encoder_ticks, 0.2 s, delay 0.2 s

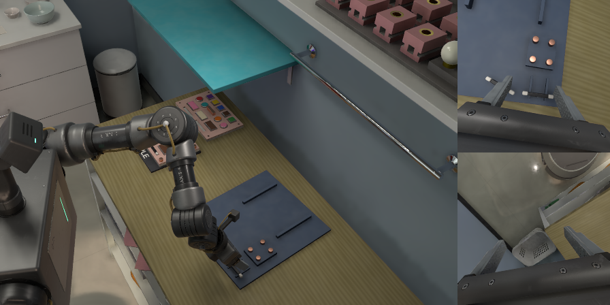R joints -17 134 21 114 -68 37 136, 417 -452 256, 0 0 -100, 0 100 0, 110. L joints 109 -8 -121 96 -72 -8 37, 563 44 56, 44 21 -87, 42 -91 0, 79. Torso joints 620. Base. Camera 421 -803 1289, 10 71 -69, 99 -14 0
1851,3577,2291,3342,1270,2467,3601,110,3288,1958,666,3139,1227,1959,2471,79,620,0,0,2048

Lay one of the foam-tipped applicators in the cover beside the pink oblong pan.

1851,3577,2292,3342,1270,2467,3601,110,3283,1935,674,3107,1224,1974,2464,79,620,0,0,2048
